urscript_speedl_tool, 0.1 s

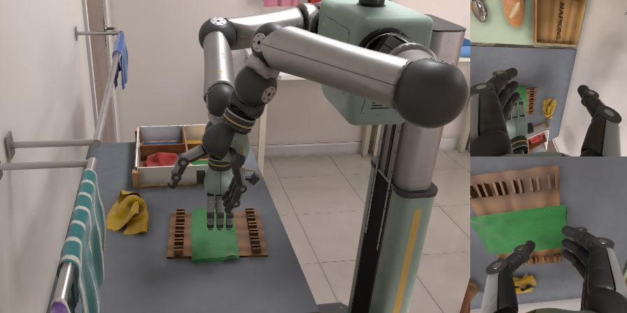R -21 698 1069, 0 100 -1, 5 -1 -100, 44, tips 0 -32 145, 23 30 146, 0 30 147, -23 30 146. L -51 492 846, -41 91 -7, -90 -42 -13, 99, tips 0 59 146, 23 -57 147, 0 -58 147, -23 -58 147. Base. Camera 800, 1 44 90, 100 -3 0

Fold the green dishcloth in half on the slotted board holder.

speedl(in_tool([-0.006, 0.000, 0.047, 0.00, 0.00, 0.00]), a=5) # right
rq_move(166) # right
set_thumb([0.000, 0.000, 0.000]) # right
set_index([0.000, 0.000, 0.000]) # right
set_middle([0.000, 0.000, 0.000]) # right
set_ring([0.000, 0.000, 0.000]) # right
speedl(in_tool([0.000, 0.000, 0.000, 0.00, 0.00, 0.00]), a=5) # left
rq_move(53) # left
set_thumb([0.000, 0.000, 0.000]) # left
set_index([0.000, 0.000, 0.000]) # left
set_middle([0.000, 0.000, 0.000]) # left
set_ring([0.000, 0.000, 0.000]) # left
set_base([0.000, 0.000, 0.00])
